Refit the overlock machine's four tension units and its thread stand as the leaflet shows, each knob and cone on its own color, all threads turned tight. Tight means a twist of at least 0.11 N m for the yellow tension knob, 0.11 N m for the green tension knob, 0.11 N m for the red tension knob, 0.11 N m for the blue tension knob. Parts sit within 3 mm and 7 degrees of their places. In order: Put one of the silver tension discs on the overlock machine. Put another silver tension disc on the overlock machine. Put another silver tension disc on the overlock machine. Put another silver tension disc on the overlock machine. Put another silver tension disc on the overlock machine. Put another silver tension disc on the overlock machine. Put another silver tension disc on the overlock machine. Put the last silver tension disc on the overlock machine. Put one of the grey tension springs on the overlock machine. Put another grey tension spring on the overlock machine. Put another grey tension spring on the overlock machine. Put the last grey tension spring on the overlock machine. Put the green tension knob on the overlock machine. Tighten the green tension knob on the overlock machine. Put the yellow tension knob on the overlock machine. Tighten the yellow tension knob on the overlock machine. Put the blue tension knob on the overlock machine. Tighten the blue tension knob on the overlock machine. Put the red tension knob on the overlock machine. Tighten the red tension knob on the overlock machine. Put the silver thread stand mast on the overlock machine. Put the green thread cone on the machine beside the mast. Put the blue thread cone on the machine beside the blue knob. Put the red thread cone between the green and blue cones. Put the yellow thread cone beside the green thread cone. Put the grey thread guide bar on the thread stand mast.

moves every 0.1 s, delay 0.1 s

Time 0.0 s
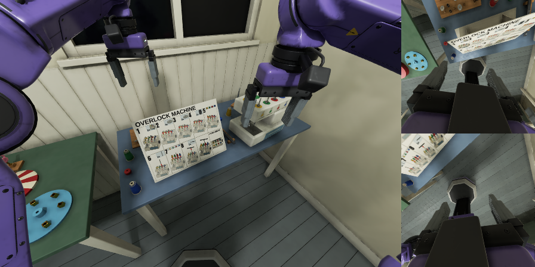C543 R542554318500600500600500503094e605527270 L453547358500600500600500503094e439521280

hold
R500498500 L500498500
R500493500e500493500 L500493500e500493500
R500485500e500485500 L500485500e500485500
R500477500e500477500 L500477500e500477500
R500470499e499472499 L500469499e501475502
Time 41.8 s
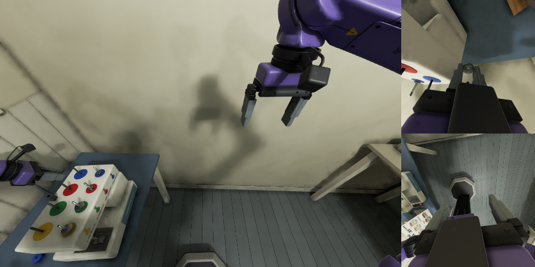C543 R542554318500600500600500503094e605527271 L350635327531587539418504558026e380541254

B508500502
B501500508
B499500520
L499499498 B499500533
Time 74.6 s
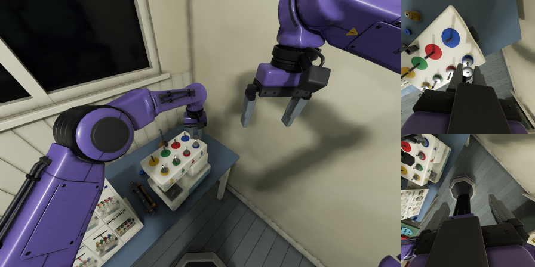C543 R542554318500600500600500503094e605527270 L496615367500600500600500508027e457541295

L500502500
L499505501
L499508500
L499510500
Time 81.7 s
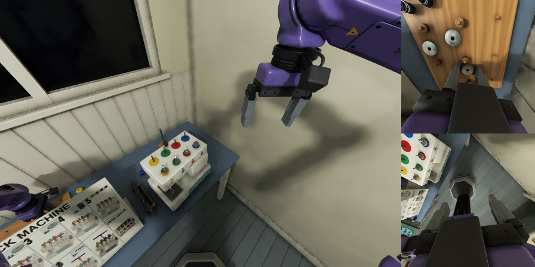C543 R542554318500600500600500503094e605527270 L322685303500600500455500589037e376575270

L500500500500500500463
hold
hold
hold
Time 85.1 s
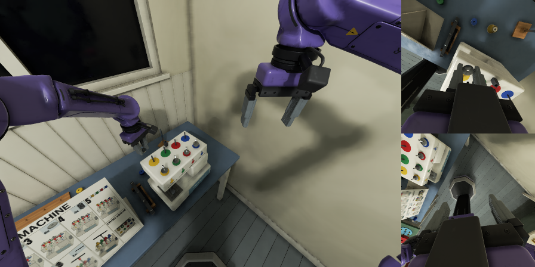C543 R542554318500600500600500503094e605527270 L443616349499600500542500591027e436519277

L570484508500513499500
L572490508500514499500
L572497508500514500500
L571502507500513500500
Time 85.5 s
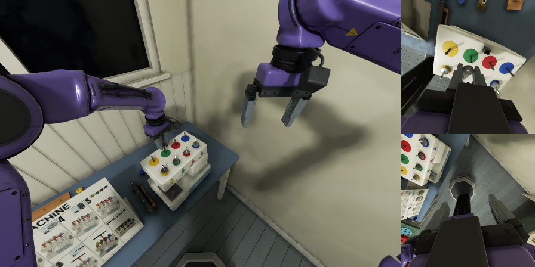C543 R542554318500600500600500503094e605527270 L466612352499600500556500583027e446520279

L561508506500511499500
L548511505500509499500
L528509503
hold
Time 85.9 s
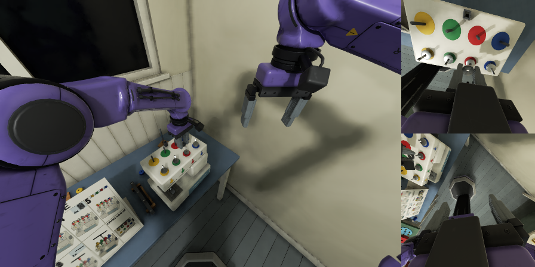C543 R541554318500600500600500503094e604527270 L484615354499600499565501576027e454525283

L503501500
hold
hold
hold
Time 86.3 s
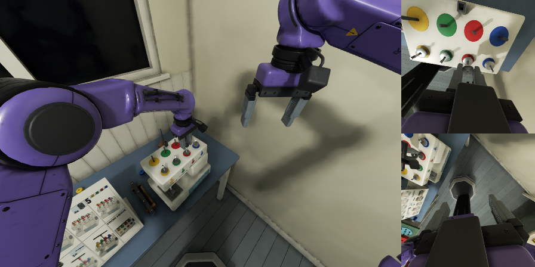C543 R542554318500600500600500503094e605527270 L485615354500600500565500576027e455526283

L500503500
L499506499
L499509499
L499510499
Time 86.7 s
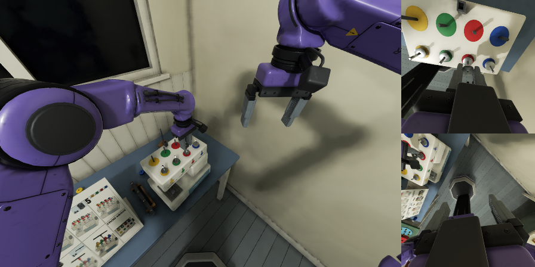C543 R542554318500600500600500503094e605527270 L485617354500600500565500576027e455526284

L500515500
L500520500
L500522500
L500520500
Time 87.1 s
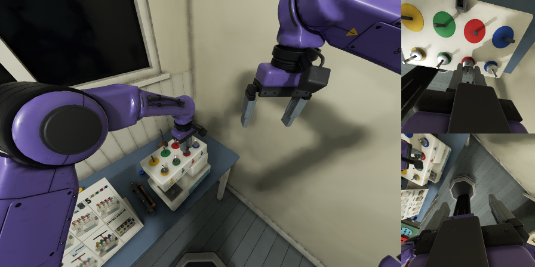C543 R542554318500600500600500503094e605527270 L485622354500600500565500576027e456528285

L500513500
hold
hold
hold
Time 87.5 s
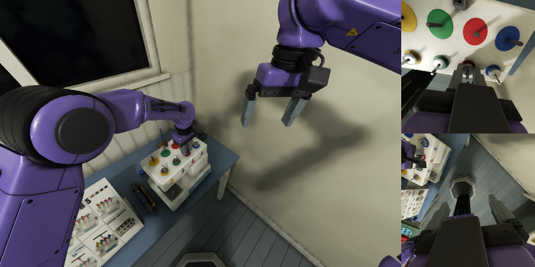C543 R542554318500600500600500503094e605527270 L485626354500600500565500576027e457529286

L500500500500500500510
hold
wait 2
L500498500
L500486500
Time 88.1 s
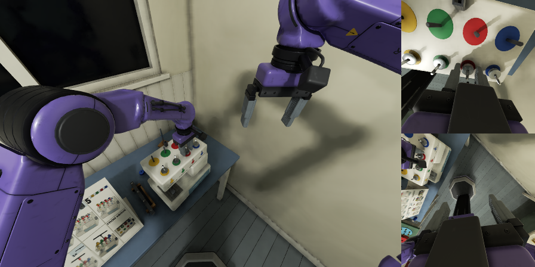C543 R542554318500600500600500503094e605527270 L485626354500600500565500576037e457529286

L499472500
L493463500e488486489
L483462500500498500500
L465472501500496500500
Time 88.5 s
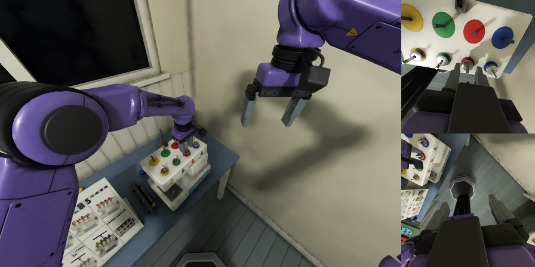C543 R542554318500600500600500503094e605527270 L484617354500600500565500576037e454525283

L447483502500493500500
L434495501500492500500
L429502499500491500500
L428508495500492500500
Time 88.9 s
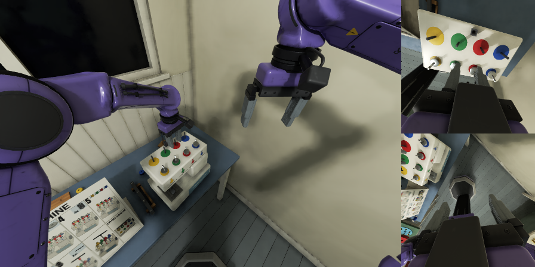C543 R542554318500600500600500503094e605527270 L467611354500600500559500581037e444521280

L430512493500491500500
L431516491499492501500
L432520489499492501500e467501497
L432522487500492501500
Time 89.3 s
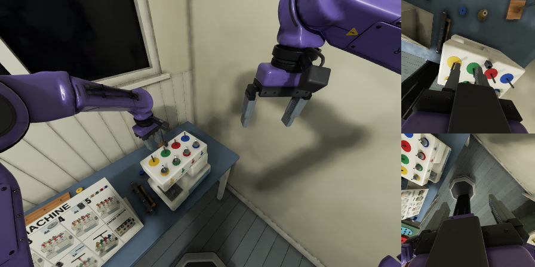C543 R542554318500600500600500503094e605527270 L444615352500600500551500586037e434520279

L433524485500492500500
L434525483500492500500
L436526481500492500500
L437527480500492501500
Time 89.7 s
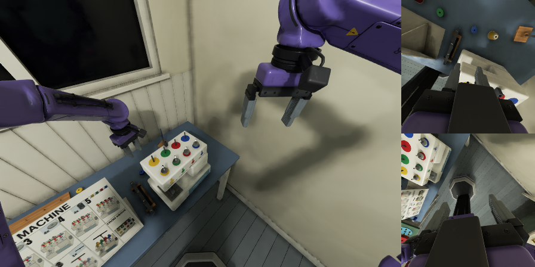C543 R542554318500600500600500503094e605527270 L421623347500600500543500590037e423522278

L438528478500492501500
L438529477500492501500
L439529475500492500500e467512496
L439529473500492500500e467514494
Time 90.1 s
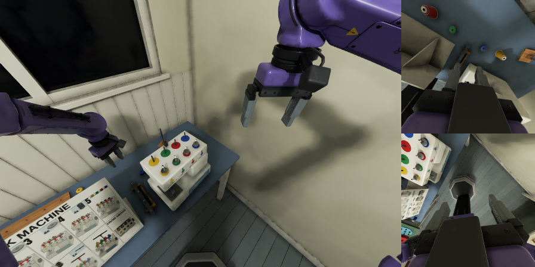C543 R542554318500600500600500503094e605527270 L401633340500600500535500594037e413525277

L440529472500492500500e467515493
L441529470500492501500e469516493
L442528469500492501500e469517492
L443528468500491501500e469518491
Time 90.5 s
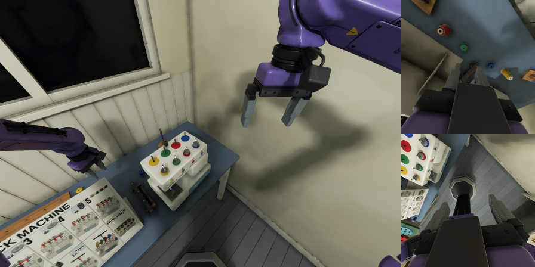C543 R542554318500600500600500503094e605527270 L381643330501600500526500597037e402530274

L443528467500492501500
L443528466500492501500
L443528465500492501500
L444528464500492500500
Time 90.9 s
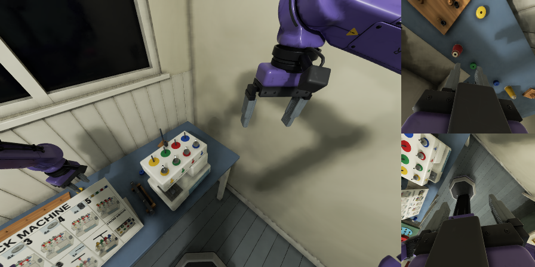C543 R542554318500600500600500503094e605527270 L362652319500600500517500599037e391537270

L445528463500492500500
L445527463500492500500
L444527463500492501500
L444526464500492501500e473535480
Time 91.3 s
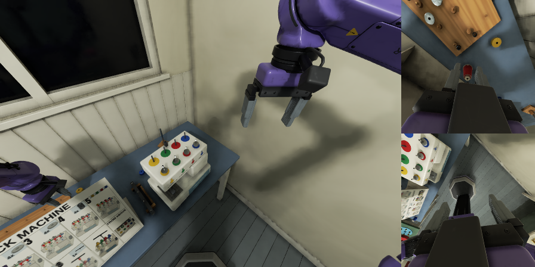C543 R542554318500600500600500503094e605527270 L343661307501600500507500600037e382547265

L444527463500492501500
L445527464500492501500
L446527465500492501500
L453524470500494501500
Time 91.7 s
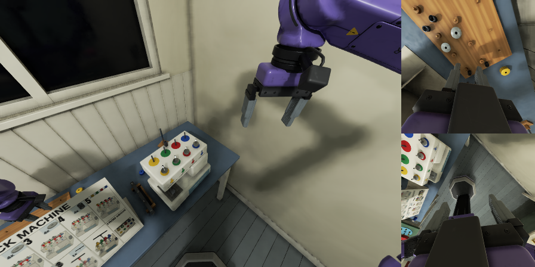C543 R542554318500600500600500503094e605527270 L325670295500600500498500600037e374560258

L463520476500495501500
L477513485
hold
hold
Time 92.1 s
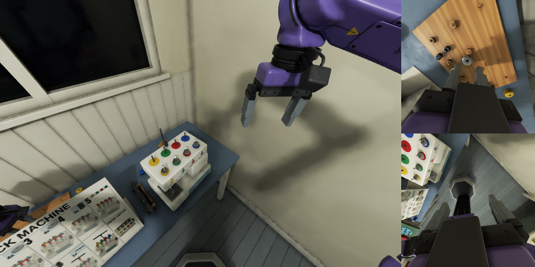C543 R542554318500600500600500503094e605527270 L313677287500600499493501600037e371570255

hold
hold
hold
L500508501
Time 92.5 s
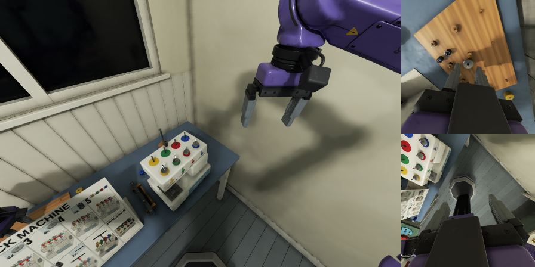C543 R542554318500600500600500503094e605527270 L313677287500600500492500600037e371570255

L501516500501500499500
L501520500
L500517500
L500513500
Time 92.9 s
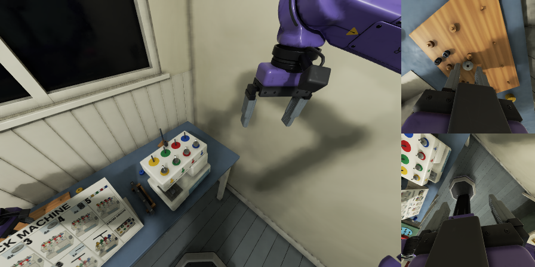C543 R542554318500600500600500503094e605527270 L313682287501600500493500600037e371575256

L500509500
L500506500
hold
hold
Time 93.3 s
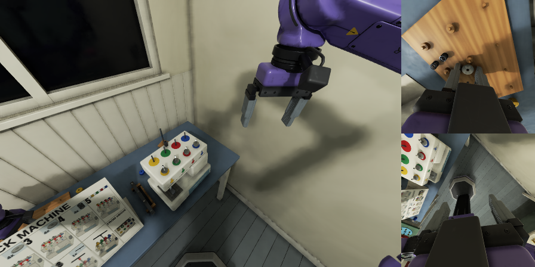C543 R542554318500600500600500503094e605527270 L313685287501600500493500600037e371578256

L500500500500500500464
hold
hold
hold
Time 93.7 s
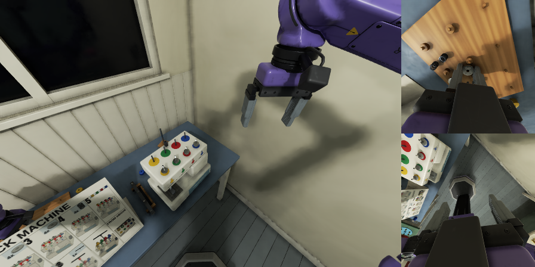C543 R542554318500600500600500503094e605527270 L313685287501600500493500600027e371578256

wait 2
L500487500
L503476502
L515468510
L530468519500501500500
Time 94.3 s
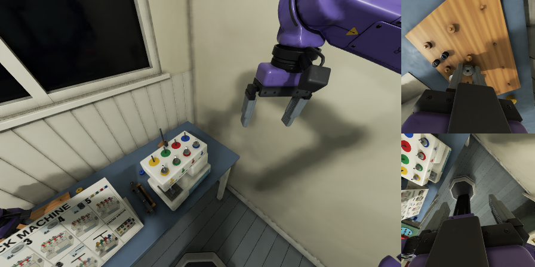C543 R542554318500600500600500503094e605527270 L314679288500600501493499600027e371572255

L542469527500502500500
L549470531499503500500e517452515
L553470533
L554471534499503500500
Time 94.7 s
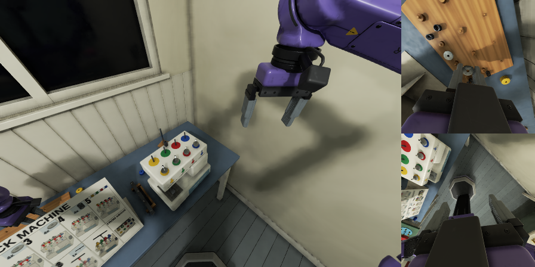C543 R542554318500600500600500503094e605527270 L329669298500600501495499600027e375556259

L555471535500503499500
L555471536500503499500
L555471537500503499500
L555471536
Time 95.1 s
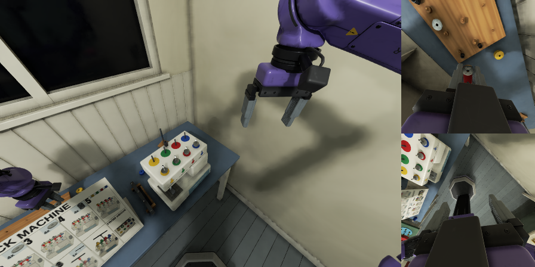C543 R542554318500600500600500503094e605527270 L346660310500600501498499600027e384543266

L555471535500503499500e530473515
L556470535500503499500e530475513
L556470534500503499500e530477512
L556470533500503500500e532477512
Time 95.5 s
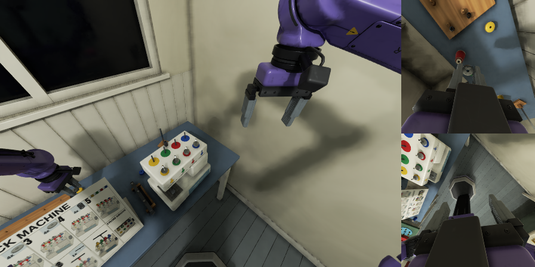C543 R542554318500600500600500503094e605527270 L364650321500600501501499600027e395534271

L556470532500503500500e533479511
L556470531500503500500e533481509
L557469529500503499500
L557469528500503499500
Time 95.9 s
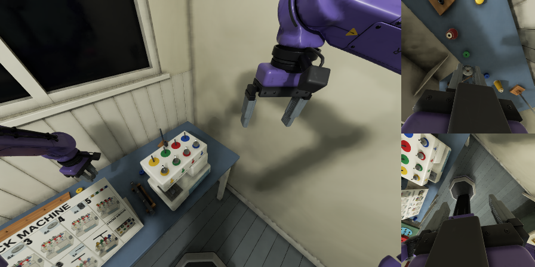C543 R542554318500600500600500503094e605527270 L383640332500600501504499600027e406527275

L558469526500503499500
L559469525500503500500
L560469523500503500500
L561470521500503500500
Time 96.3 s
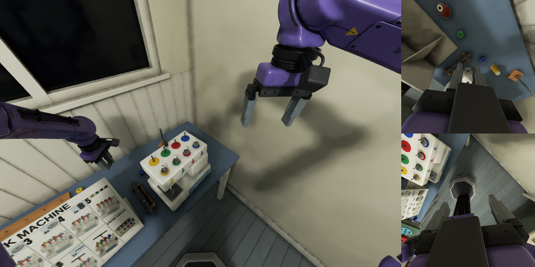C543 R542554318500600500600500503094e605527270 L402629340500600501508499600027e418522276

L561471519500503499500e529490500
L562472516500503499500e527492499
L563474513500503499500
L565476510500503499500
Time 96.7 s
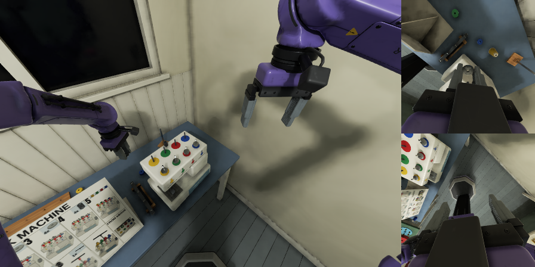C543 R542554318500600500600500503094e605527270 L423620346500600501511499599027e428519276

L567479506500503500500
L569482502500503500500
L569487497499503500500
L569491493500503499500
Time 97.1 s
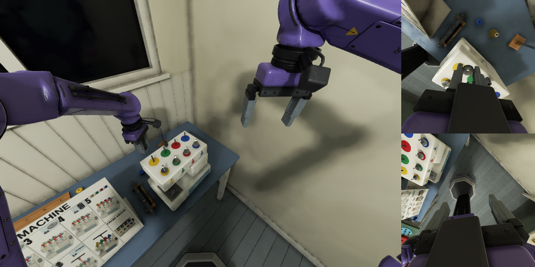C543 R542554318500600500600500503094e605527270 L445614348499600501514499599027e440517275

L568497488500503499500
L566501485500503499500e528499493
L557506484e524500495
L544507486
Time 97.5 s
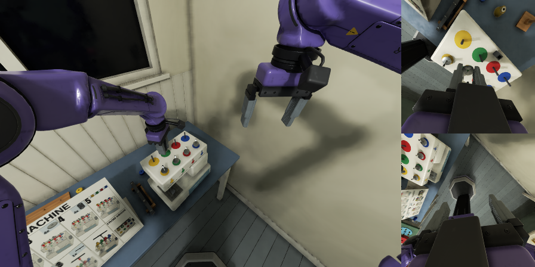C543 R542554318500600500600500503094e605527270 L467613344500600501518499598027e450516272

L526507491
L512504496
hold
hold
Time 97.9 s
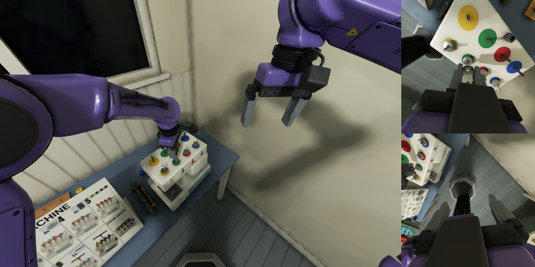C543 R542554318500600500600500503094e605527270 L474615341500600500518500598027e453517272

hold
hold
L500502499
L500505499
L500508499
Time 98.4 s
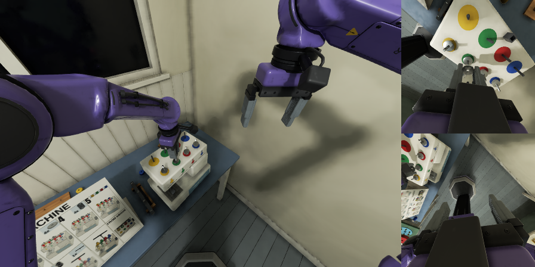C543 R542554318500600500600500503094e605527270 L474616341500600500518499598027e453517272

L500510500
L500515500
L500520500
L500522500
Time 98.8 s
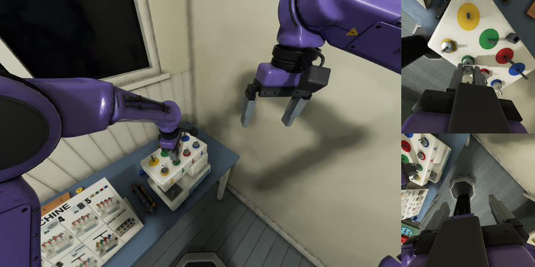C543 R542554318500600500600500503094e605527270 L474620341500600500518500598027e454518274

L500520500
L500513500
hold
hold
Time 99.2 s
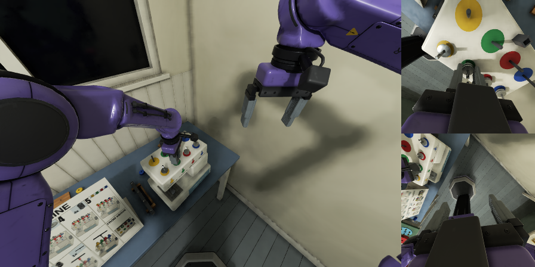C543 R542554318500600500600500503094e605527270 L474625341500600500518500598027e455520276

hold
L500500500500501500510
hold
hold
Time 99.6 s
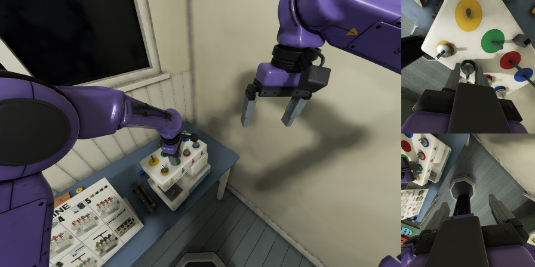C543 R542554318500600500600500503094e605527270 L474625341500600500519500598037e455520277

hold
L500498500
L500486500
L499473500
L493465502500499500500
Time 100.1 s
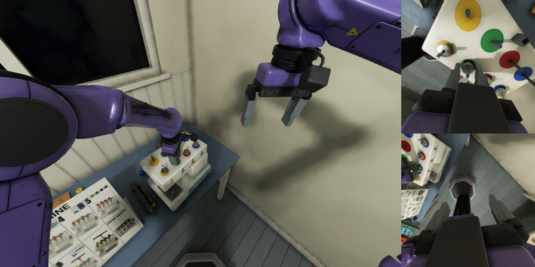C543 R542554318500600500600500503094e605527270 L474622341500600500519500598037e455519275

L484466504500498500500
L467474509500496500500
L450482513500495500500
L437492515500494500500
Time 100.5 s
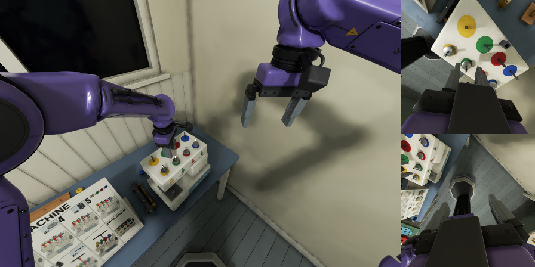C543 R541554318500600500600500503094e605527271 L465612344500600501515499599037e449516272

L431499513500494500500e466501506
L430506509500493500500
L430511504500493500500
L431516500500492501500
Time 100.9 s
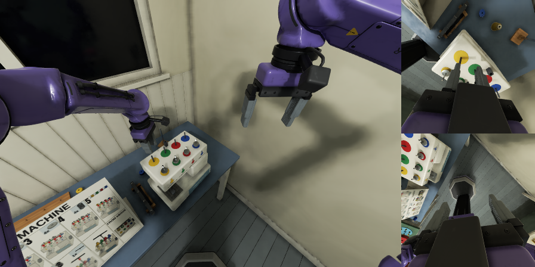C543 R542554318500600500600500503094e605527270 L443613347501600501508499600037e438516274

L432521496500492501500
L434524493500493501500
L435526490500493501500
L436528486500493500500e468510504
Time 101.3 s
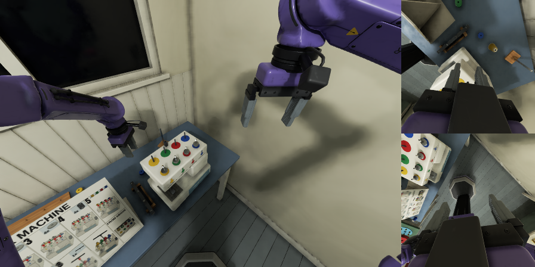C543 R542554318500600500600500503094e605527270 L420620345501600501499499600037e429519276

L437529483500493500500e467511503
L439531480500493500500e466512502
L440531478500492501500e468512501
L441532476500492501500
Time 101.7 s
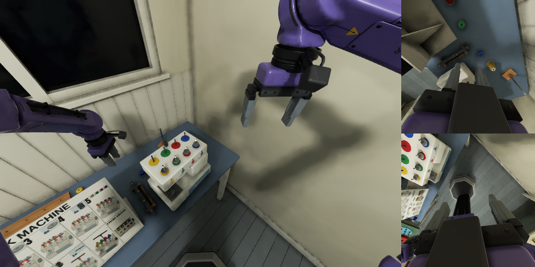C543 R542554318500600500600500503094e605527270 L400630339501600500491500600037e418523276

L442531473500492501500
L444531470500493501500
L445531467500493501500
L447531465500493501500
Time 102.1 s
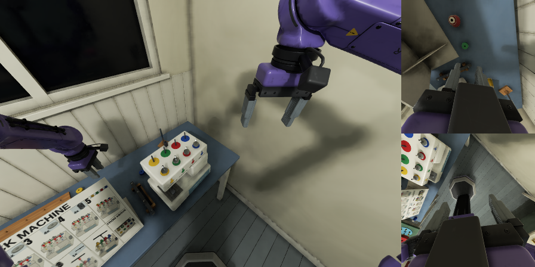C543 R542554318500600500600500503094e605527270 L381641330501600500482500598037e407527276

L448531463500492500500
L449530462500492500500
L450530461500492500500
L450530459500493501500e467521484
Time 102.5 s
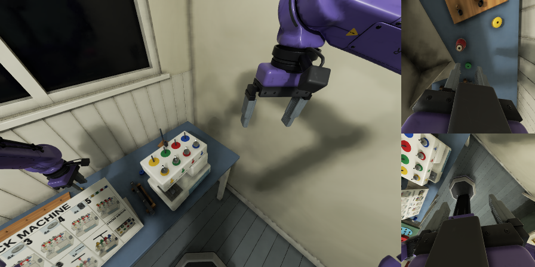C543 R542554318500600500600500503094e605527270 L364651317501600500474500596037e396533272

L451530457500493501500
L452529457500493501500
L453529456500493501500
L453529456500493501500
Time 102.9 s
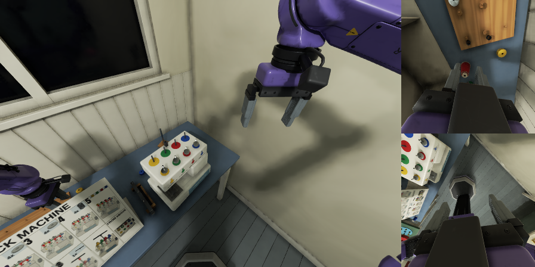C543 R542554318500600500600500503094e605527270 L348661303500600500466500594037e386541266

L453529456500493500500
L453529455500493500500
L454529456500493500500
L461527462500494501500
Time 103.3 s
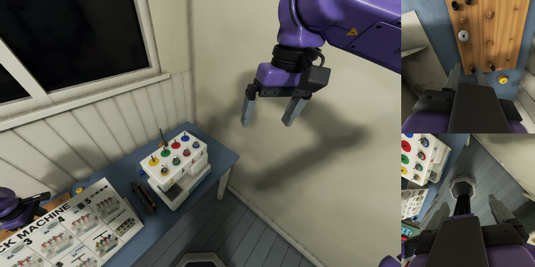C543 R542554318500600500600500503094e605527270 L332671288501600500458500591037e377552259

L470522471500495501500
L483514483
hold
hold
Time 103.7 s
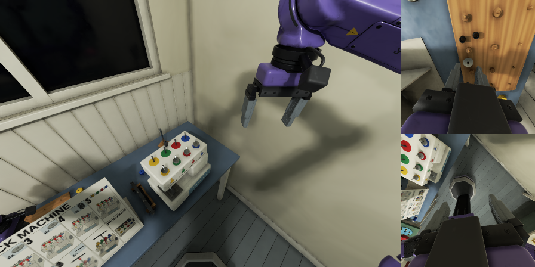C543 R542554318500600500600500503094e605527270 L324677281500600500455500589037e373559255

L500500500
hold
hold
L499508500
L499515500
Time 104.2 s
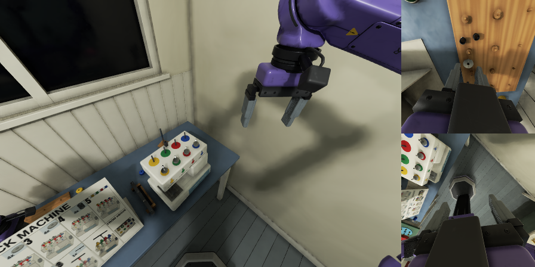C543 R542554318500600500600500503094e605527270 L324677281500600500455500589037e373559255

L499519500
L500517501
L500514501
L500510500
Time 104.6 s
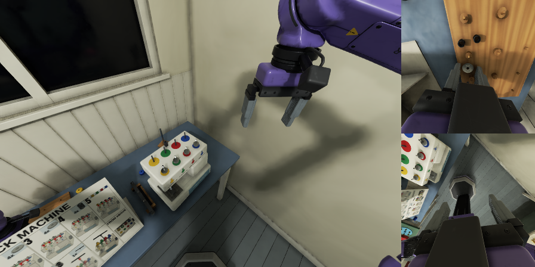C543 R542554318500600500600500503094e605527270 L324683281500600500455500589037e372564255

L500506500
hold
hold
L500500500500500500464
